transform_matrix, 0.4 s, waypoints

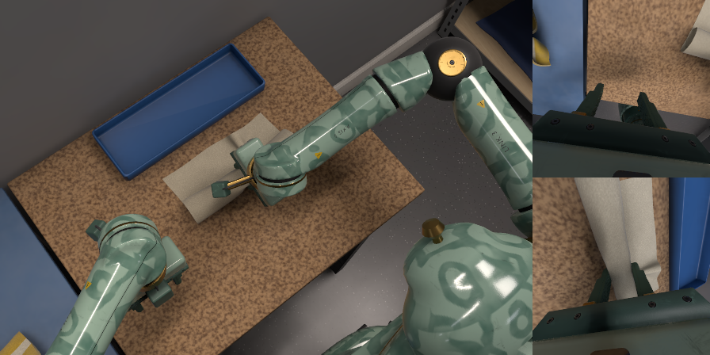R 546 3 32, 37 0 -93, 93 2 37, 36. L 441 257 133, -8 0 -100, 2 -100 0, 61. Base. Camera 232 274 1138, 24 -25 -94, -59 -81 6
right matrix: -0.018 0.929 0.370 0.546 1.000 0.020 0.000 0.003 -0.008 0.370 -0.929 0.032; gripper: 0.036
left matrix: 0.997 0.022 -0.080 0.441 0.022 -1.000 -0.003 0.257 -0.080 0.002 -0.997 0.133; gripper: 0.061
base: 0.000 0.000 0.000

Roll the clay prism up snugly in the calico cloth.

right matrix: -0.018 0.991 -0.133 0.552 1.000 0.015 -0.019 0.002 -0.016 -0.133 -0.991 0.032; gripper: 0.028
left matrix: 0.997 0.022 -0.080 0.442 0.022 -1.000 -0.003 0.257 -0.080 0.002 -0.997 0.133
